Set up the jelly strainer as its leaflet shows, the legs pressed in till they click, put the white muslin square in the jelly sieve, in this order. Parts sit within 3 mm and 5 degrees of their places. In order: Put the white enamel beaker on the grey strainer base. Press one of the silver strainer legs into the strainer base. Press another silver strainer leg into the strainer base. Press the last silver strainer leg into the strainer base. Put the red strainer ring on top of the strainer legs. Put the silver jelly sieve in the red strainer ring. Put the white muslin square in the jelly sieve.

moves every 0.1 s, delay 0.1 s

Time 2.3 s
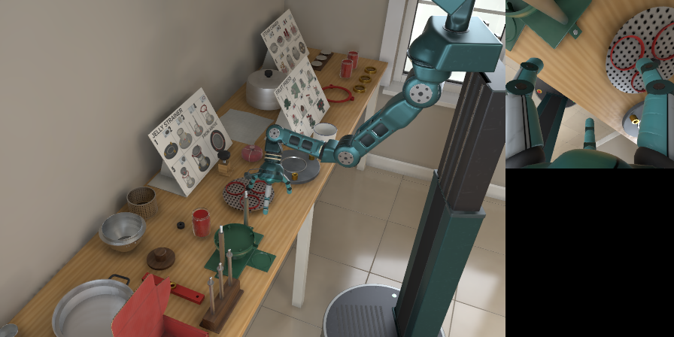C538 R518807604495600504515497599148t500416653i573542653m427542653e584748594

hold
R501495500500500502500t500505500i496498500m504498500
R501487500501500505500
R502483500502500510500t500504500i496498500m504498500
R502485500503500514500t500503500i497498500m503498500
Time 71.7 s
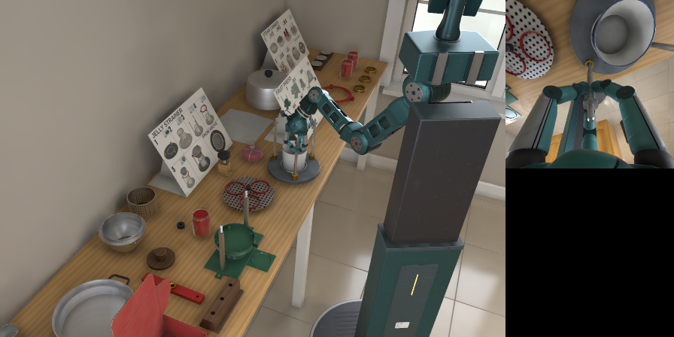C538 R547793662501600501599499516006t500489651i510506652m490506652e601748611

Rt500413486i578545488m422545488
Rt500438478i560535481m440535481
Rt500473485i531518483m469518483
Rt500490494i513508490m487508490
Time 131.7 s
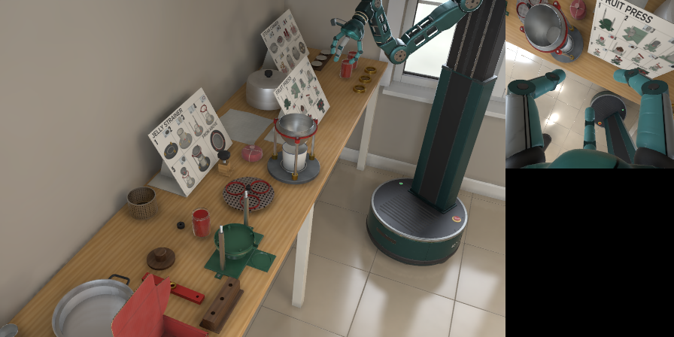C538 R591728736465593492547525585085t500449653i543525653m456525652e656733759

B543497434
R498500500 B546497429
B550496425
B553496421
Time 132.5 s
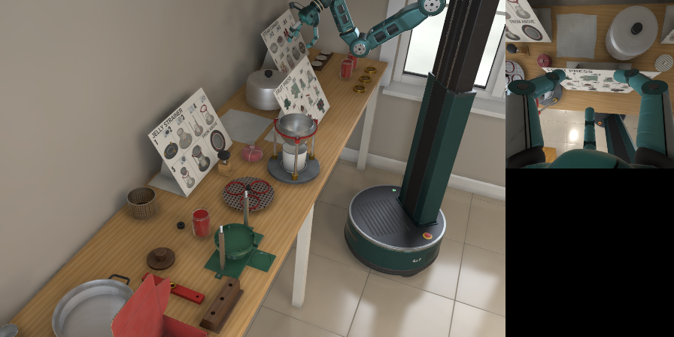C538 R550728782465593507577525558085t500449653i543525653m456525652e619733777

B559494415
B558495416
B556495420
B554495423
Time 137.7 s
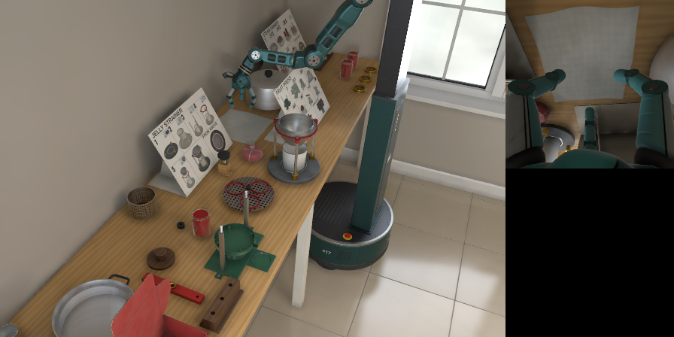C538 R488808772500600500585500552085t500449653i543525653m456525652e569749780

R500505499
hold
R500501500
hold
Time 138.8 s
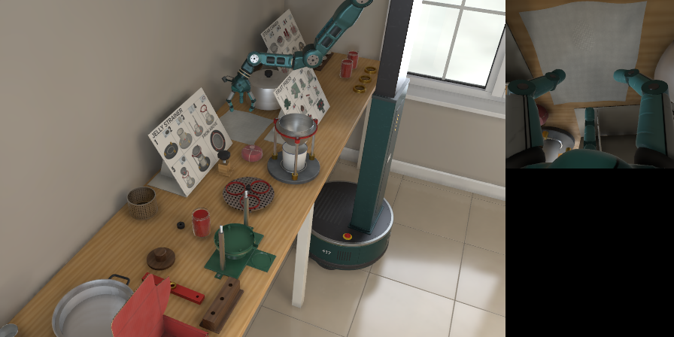C538 R488810772500600500586500552085t500449653i543525653m456525652e569749780

R501515514
R501521519
R500524520i499500500m501500500
R500527514t500504500i495497500m505497500
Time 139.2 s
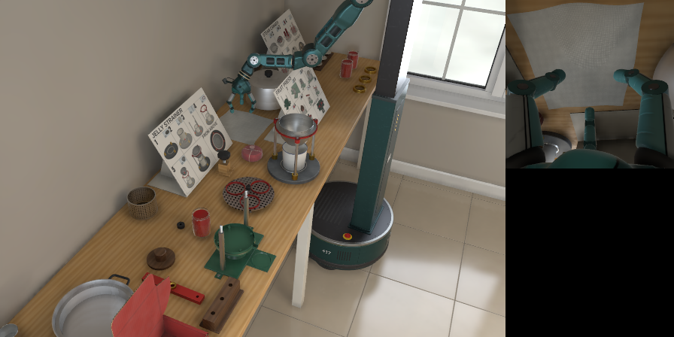C538 R488816777500600500586500552085t500449653i543525653m456525652e568748783

R500529508t500502500i499500500m501499500
R499529502
R500528500t500503500i498499500m502499500
R500522499t500505500i496497500m504498500
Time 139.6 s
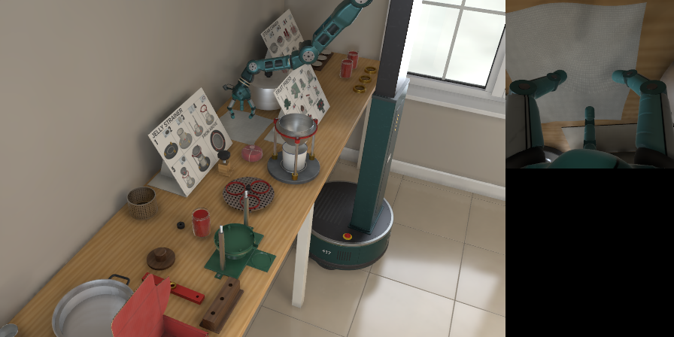C538 R488829780501600500586499552080t500451653i542524653m458524652e562744784

R500516500t500505500
R500508501t500505500i496498500m504498500
R500503501t500504499i495497499m504497499
Rt500511497i487492497m514492497
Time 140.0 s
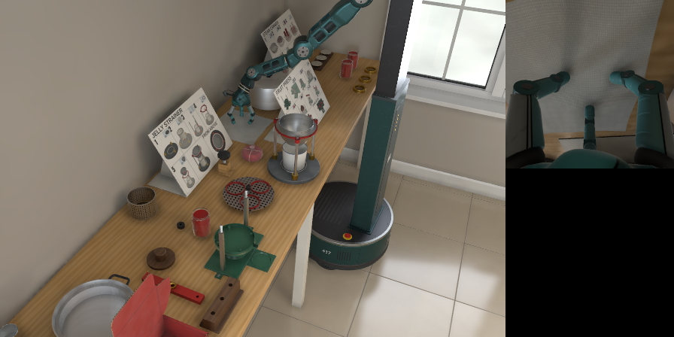C538 R488834780500600500586500552071t500457653i538522652m461522652e558741785

Rt500517495i479488493m521488494
Rt500513497i484491496m516491496
Rt500506500i494496499m506496499
Rt500501502i501500502m500500502
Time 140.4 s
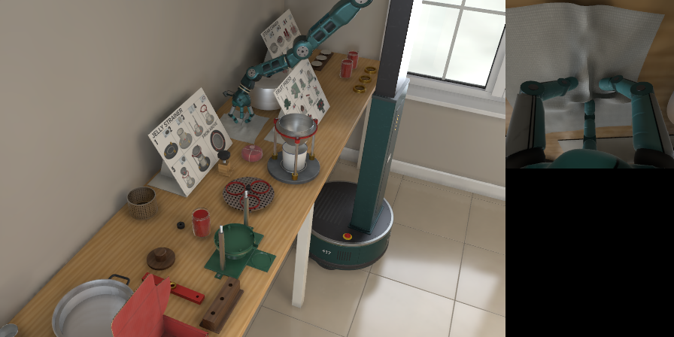C538 R488835780500600500586500552031t500473649i519511647m480511647e558740785

Ri503502503m497502503
R501500500t500499502
Ri502501502m498501502
Ri502501501m498501501
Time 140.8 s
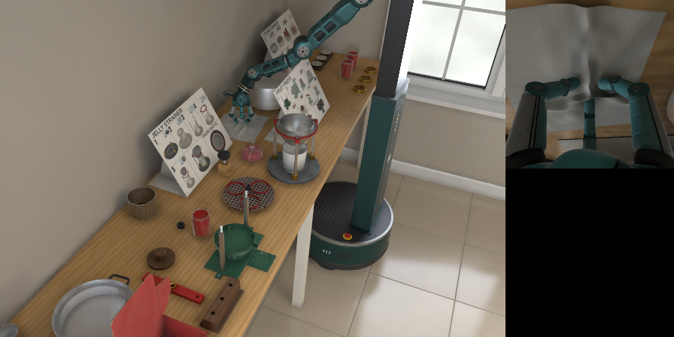C538 R488834780500600500586500552035t500473651i521512650m478513650e558741785

hold
Rt500500501i500500501m499500501
Rt500506499i493496498m507496498
Rt500513495i483490492m517490492
Rt500520492i476486487m524486487
Rt500516493
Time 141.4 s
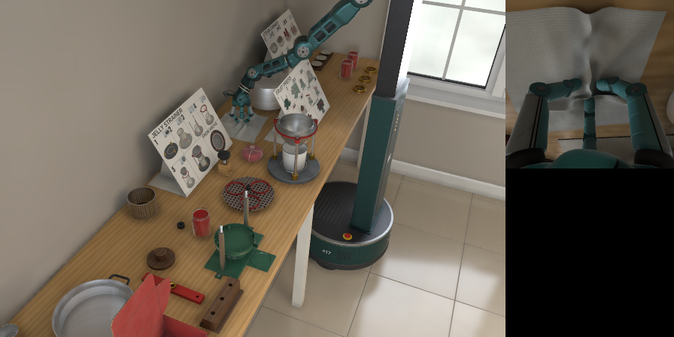C538 R488834780500600500586500552021t500480650i515509649m484509649e559741785

Rt500511496i488493494m512493494
Rt500510496i487493494m513492494
Rt500510496i487492493m514492493
Rt500510495i485492491m515491491
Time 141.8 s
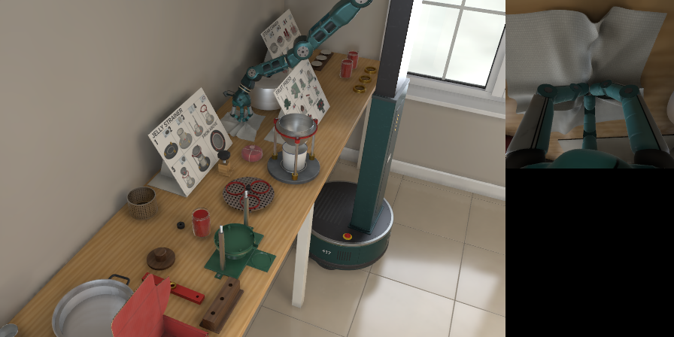C538 R488834780500600500586500552003t500490647i508505646m491505647e558741785

R500500500t500510495i485491491m516491490
R500492500m517490490
R500482500t500511494i484491490
R500472500m518490489
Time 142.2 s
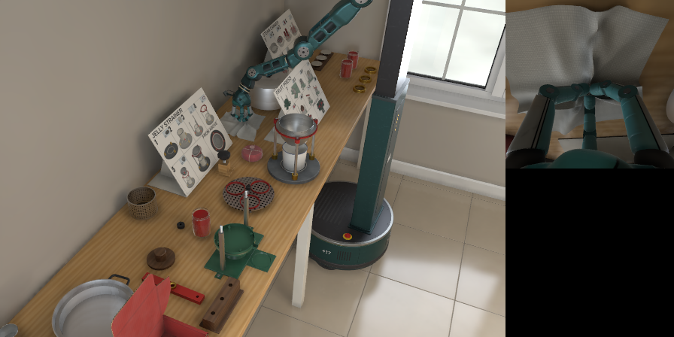C538 R488833780500600500586500552003t500491648i508504647m491505648e560742785

R501466500t500512494i483490489
R501460498500499501500
R502457494500498503500m518489488
R503454486500496506500t500513493i482490488m519489487
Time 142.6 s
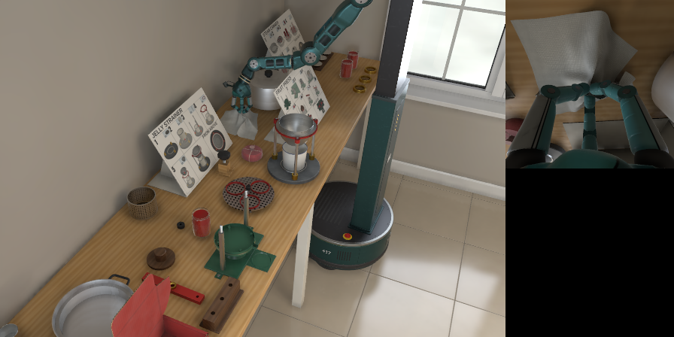C538 R488817780498600500585501553002t500491649i508504648m491505649e570749783

R505452478500494510500
R507452471499492512500
R509454467499491513500t500513492i482489487m520489487
R509456466499491511500
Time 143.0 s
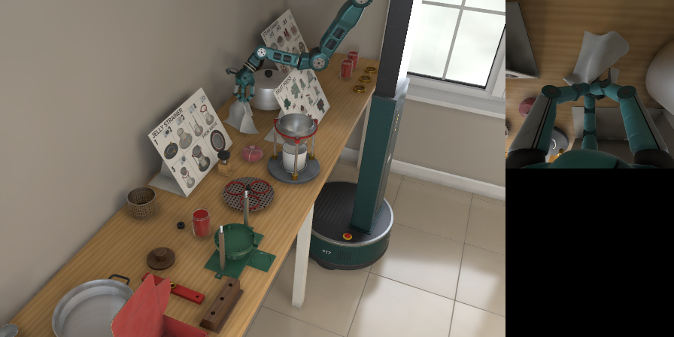C538 R490800772486599499580512559002t500491649i507504648m491505649e578753781

R509457466499491510500
R509457465499490507500i481489487
R510458465499490505500
R511458464499489503500
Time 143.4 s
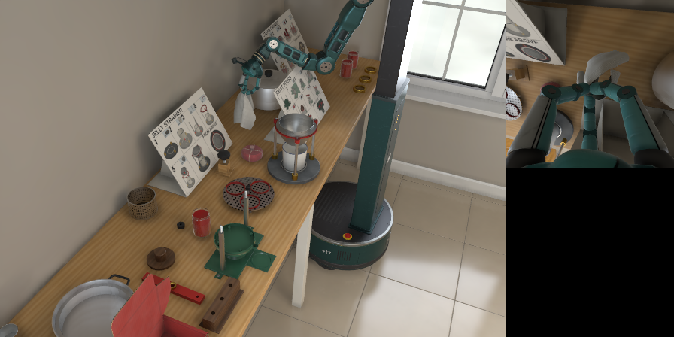C538 R495779756471596495568524569002t500491649i507504649m491505649e583755776

R514460463499489502500t500514492
R517462463500489501500
R520464462500489501500m520488486
R523466462499489501500
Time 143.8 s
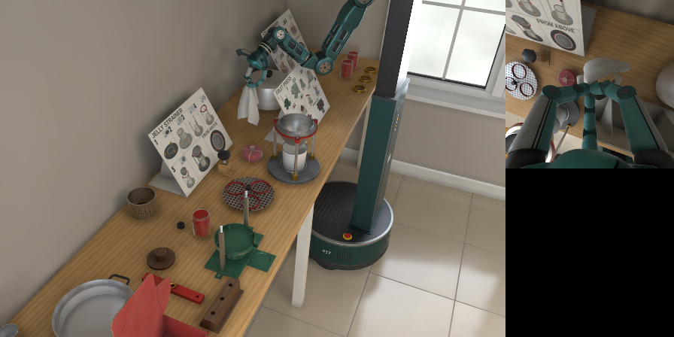C538 R500764743469595490557526578002t500492649i507504649m491505649e580754773

R525468462499489501500
R528470462499488501500
R529471462499487501500
R531472463499487500500
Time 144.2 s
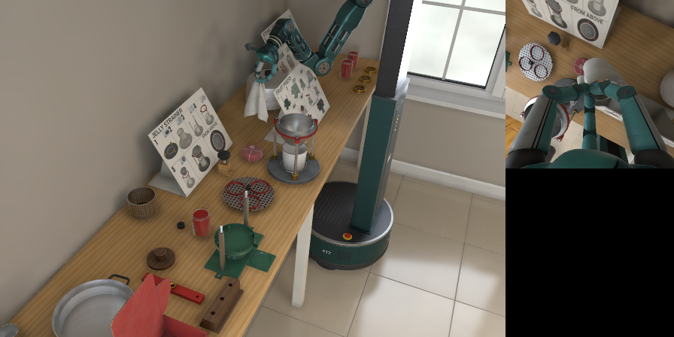C538 R511751727469594485543528586002t500492649i508504649m491505649e576751766

R532473462500488500500
R533476462500487500500
R533480461500487499500
R534484460500486499500
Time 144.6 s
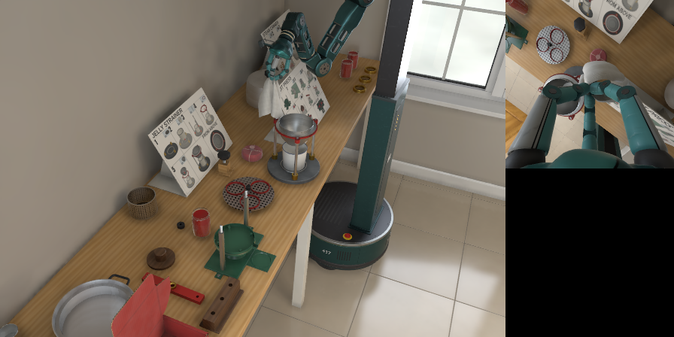C538 R524740711471594479526529592002t500492649i508504649m491505649e574748756

R535489459500486499500
R535496460500487499500
R534502463500488499500
R526506473500491499500
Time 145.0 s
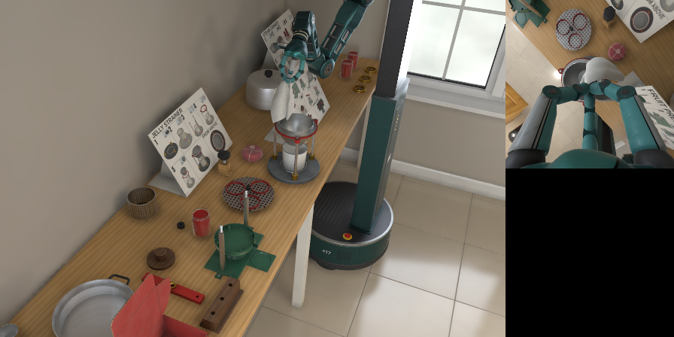C538 R539735694477594475508528596002t500492649i508504649m491505649e576744746

R516509484500494499500
R507508493
R503505497499499500500
R501502499
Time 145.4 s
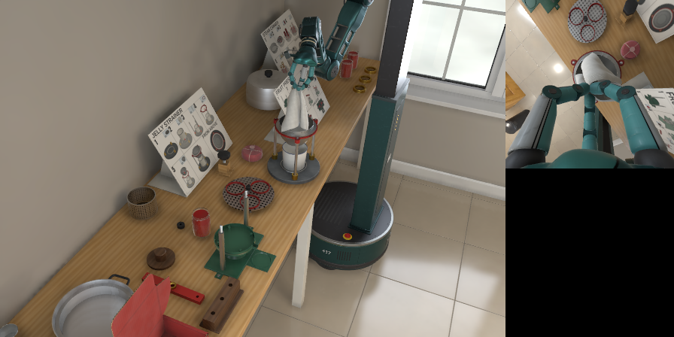C538 R547738686480594473500527596002t500492649i508504649m491505649e581745743

hold
hold
hold
hold
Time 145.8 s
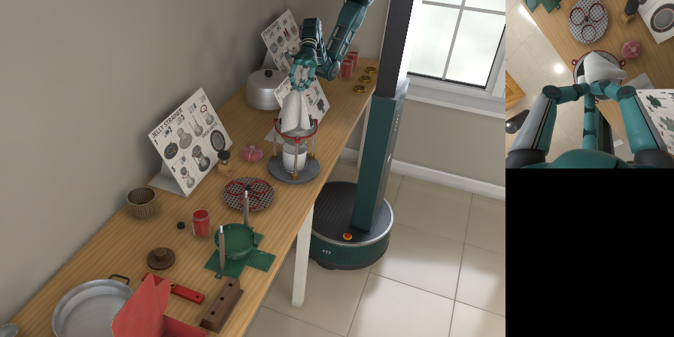C538 R547739685480594472499528596002t500492649i508504649m491505649e581746743

hold
hold
hold
hold
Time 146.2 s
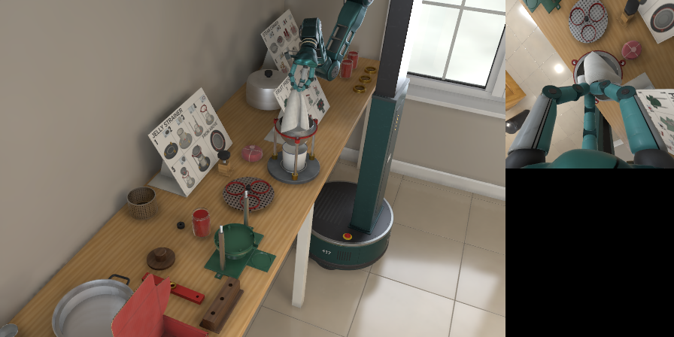C538 R547739685480594472499528596002t500492649i508504649m491505649e581746743

hold
hold
hold
hold
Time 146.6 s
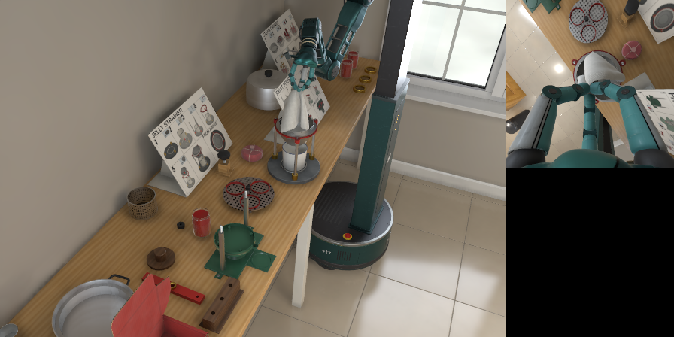C538 R547739685480594472499528596002t500492649i508504649m491505649e581746743

hold
hold
hold
hold
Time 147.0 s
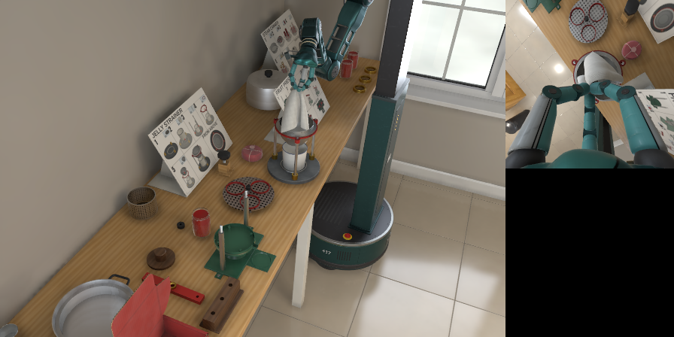C538 R547739685480594472499528596002t500492649i508504649m491505649e581746743

hold
hold
hold
hold
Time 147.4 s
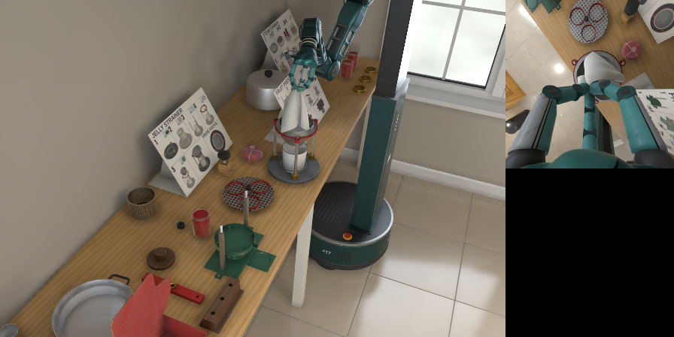C538 R547739685480594472499528596002t500492649i508504649m491505649e581746743

hold
hold
hold
hold
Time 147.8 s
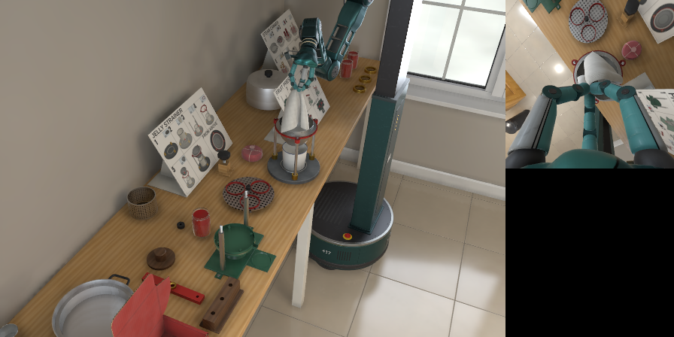C538 R547739685480594472499528596002t500492649i508504649m491505649e581746743

hold
hold
hold
hold
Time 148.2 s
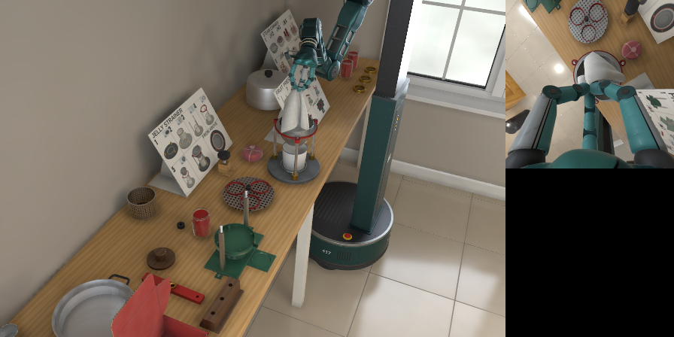C538 R547739685480594472499528596002t500492649i508504649m491505649e581746743

hold
hold
hold
hold
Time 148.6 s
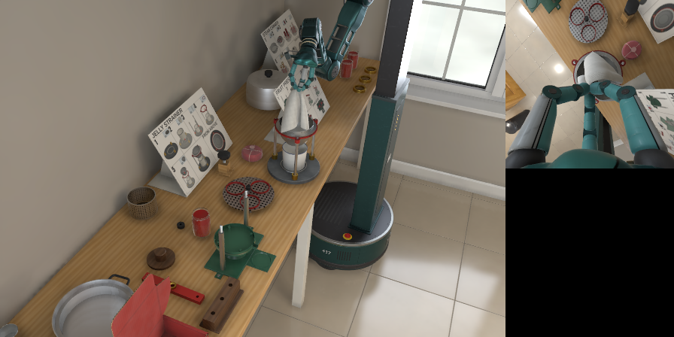C538 R547739685480594472499528596002t500492649i508504649m491505649e581746743

hold
hold
hold
hold
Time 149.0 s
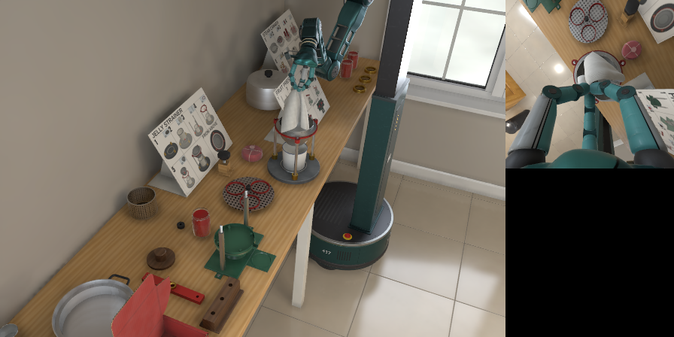C538 R547739685480594472499528596002t500492649i508504649m491505649e581746743

R501499501
R506496505
R511492510
R515491513
R515494513
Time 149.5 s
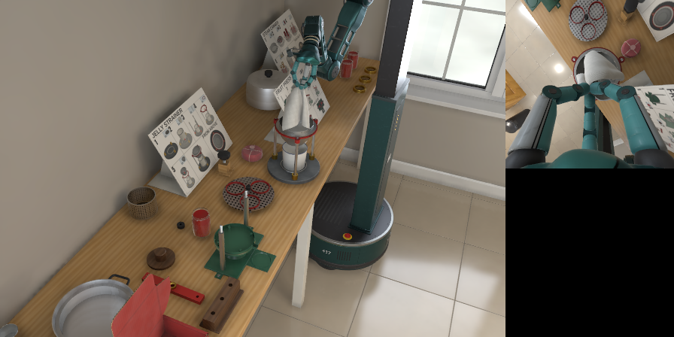C538 R551736689480594472499528596002t500492649i508504649m491505649e582746743

R511506509
R506519505
R501526501501500499500
R497528498
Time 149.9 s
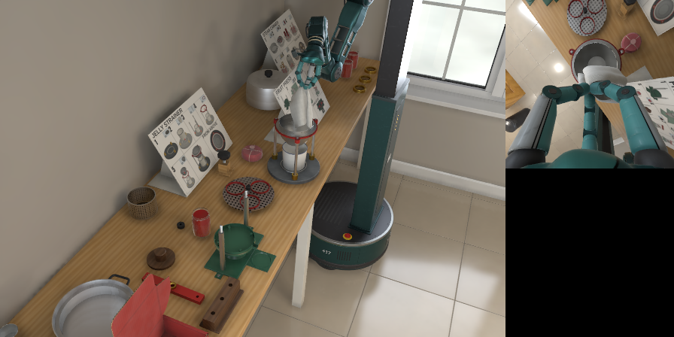C538 R554740691480594472499528596002t500492649i508504649m491505649e585749746

R494528496502500499500
R493529494504500498500
R491529492505500496500
R490528491505500496500
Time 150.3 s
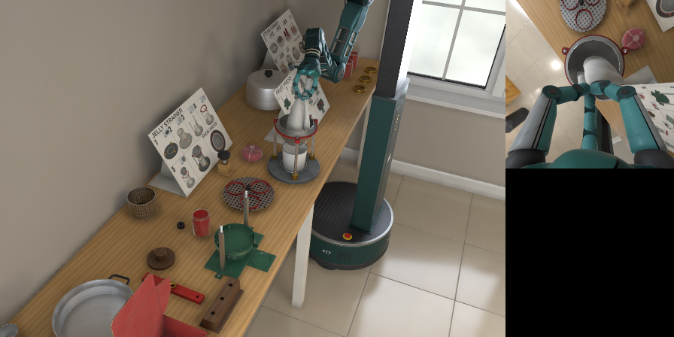C538 R552754689484596478500523597002t500492649i507504649m491505649e589753751

R490528491505500496500
R491528492506500496500
R493527495505500496500
R496526496504500497500
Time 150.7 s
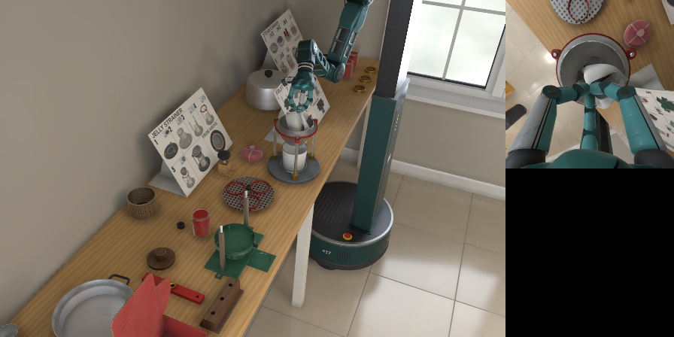C538 R548765686489598485501515599002t500492649i507504649m491505649e589752751

R498525498504500497500
R499524499504500497500
R499523500503500498500
R500522500503500498500
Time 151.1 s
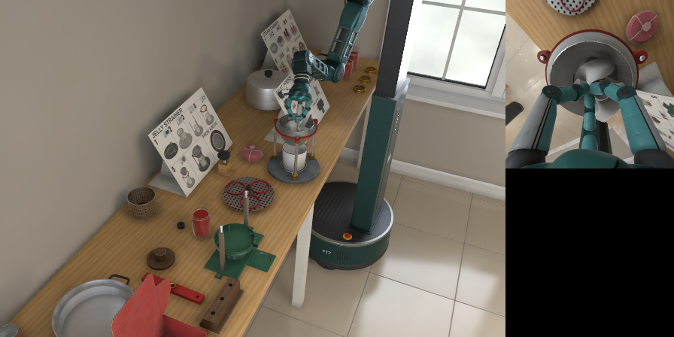C538 R547775685494599491502509600002t500492649i507504649m491505649e589752751

R500519499503500498500
R500515500503500498500
R500509500
hold
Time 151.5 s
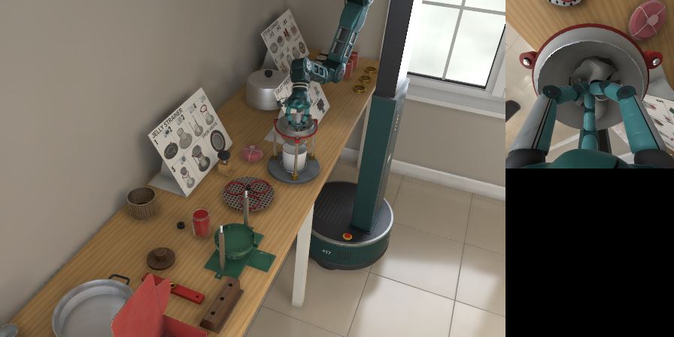C538 R547783685497600495502505600002t500492649i507504649m491505649e589753751

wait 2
Rt500512493i483490488m518489488
Rt500503498i493496496m509495495
Rt500493502i505503502m497502501
Rt500489503i509505503m493504503
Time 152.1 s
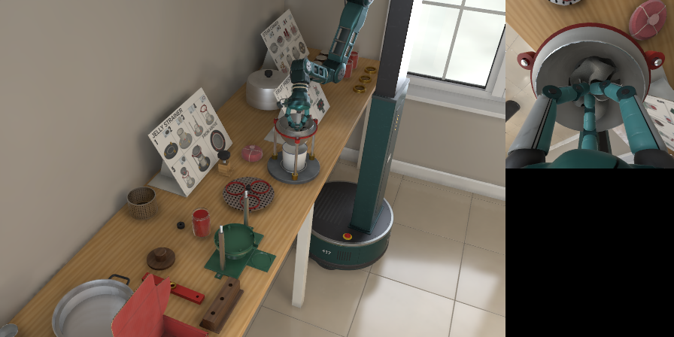C538 R547783685496600495502505600003t500491649i508505649m491505649e590753751

Rt500489503i510506503m491505503
Rt500495501i506504502m494503502
R500495500
R500487500
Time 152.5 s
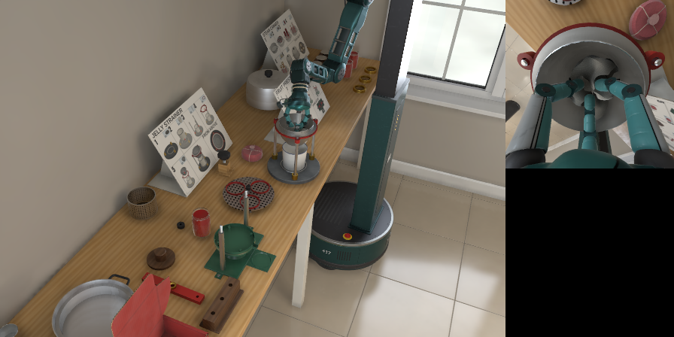C538 R547783685496600495502505600022t500480652i517510652m483510652e590753751

R500480500
R500477500
R501473502498500501500t500493500i505503500m495503500
R502467504496500503500t500488500i510506500m490506500
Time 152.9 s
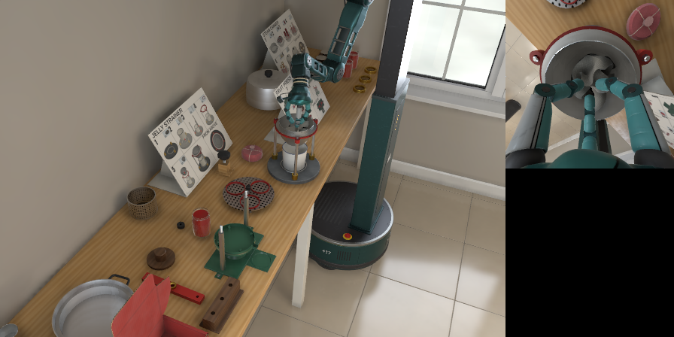C538 R547776685496600495502505600023t500481652i517510652m483510652e588751749

R505461507493500505500t500484500i514508500m486508500
R508456511490500507500t500488500i512507500m488507500
R509456513489500508500
R508461511490500507500
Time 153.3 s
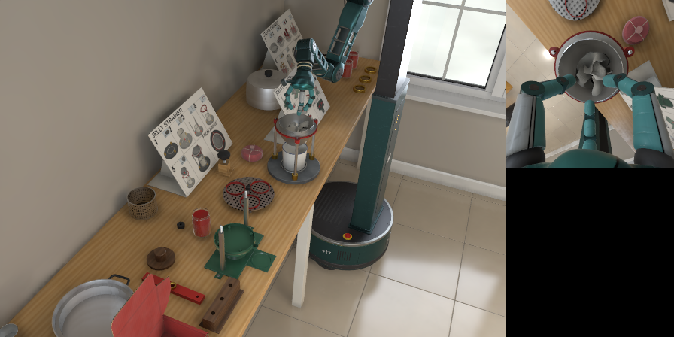C538 R549758688488598483501518598056t500463652i531518652m469518652e588752750

R506470508493500505500
R504481505495500504500
R502490502
R501496501
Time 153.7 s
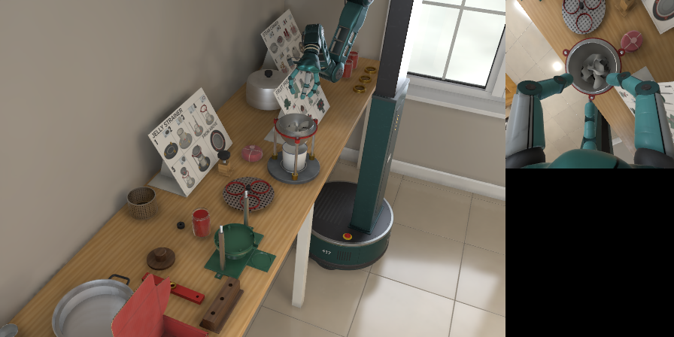C538 R551747691481594473500527596060t500462652i533519652m467519652e587752751

R500498500
hold
hold
hold
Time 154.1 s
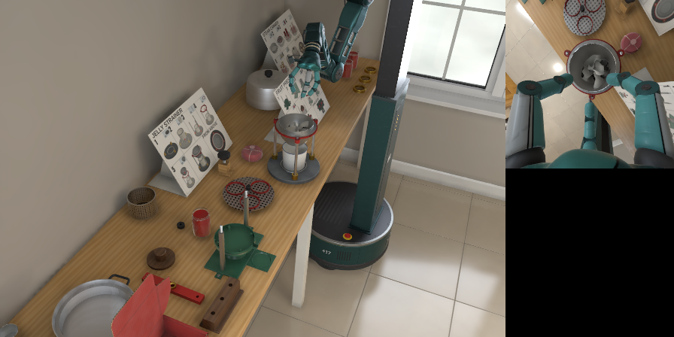C538 R552745691480594473500528596060t500462652i533519652m467519652e587752750

hold
hold
hold
hold
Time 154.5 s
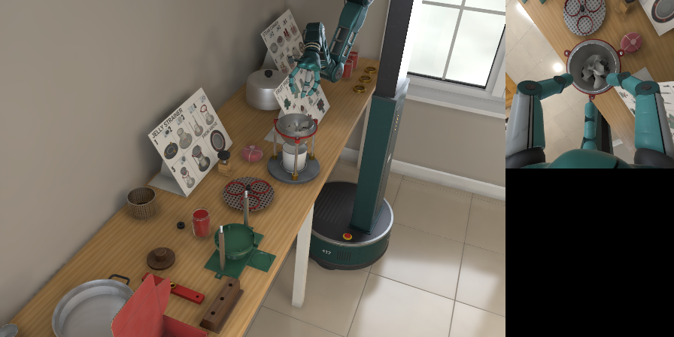C538 R552745691480594473500528596060t500462652i533519652m467519652e587752750

hold
hold
hold
hold
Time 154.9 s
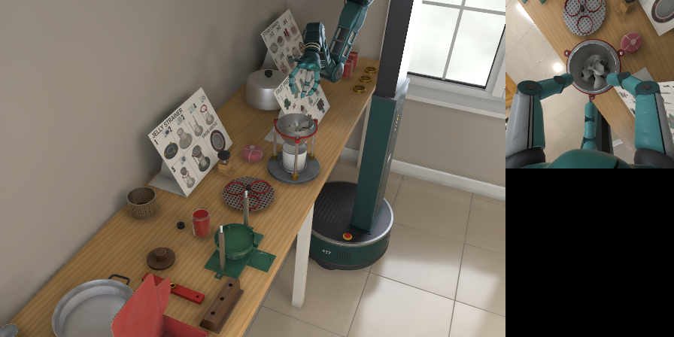C538 R552745691480594473500528596060t500462652i533519652m467519652e587752750

done
